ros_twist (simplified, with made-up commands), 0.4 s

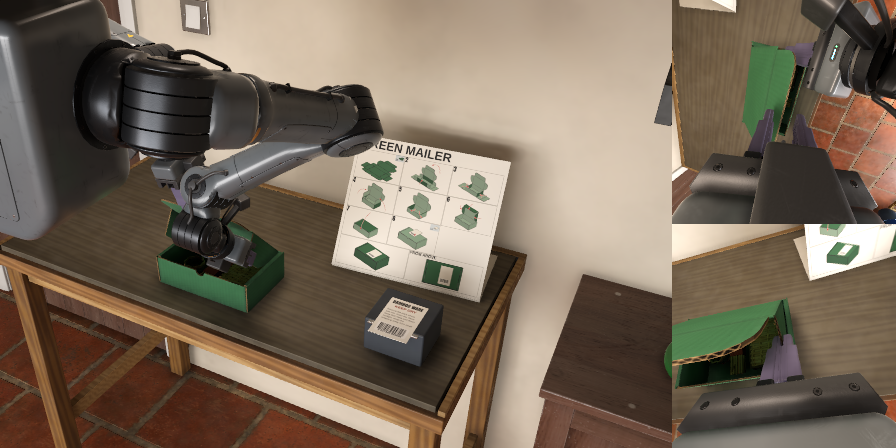R 414 -99 134, 72 -1 -69, -4 -100 -3, 2. L 390 -4 246, 22 -14 -96, -97 -2 -22, 30. Base. Camera -579 -740 927, 78 35 -52, 42 -91 2

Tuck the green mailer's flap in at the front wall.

right_twist: {linear: {x: 0.000, y: 0.000, z: 0.000}, angular: {x: 0.00, y: 0.00, z: 0.00}}
right_gripper: {position: 0.004}
left_twist: {linear: {x: -0.014, y: -0.006, z: -0.033}, angular: {x: 0.29, y: -0.01, z: 0.02}}
left_gripper: {position: 0.030}
cmd_vel: {linear: {x: 0.000, y: 0.000}, angular: {z: 0.000}}
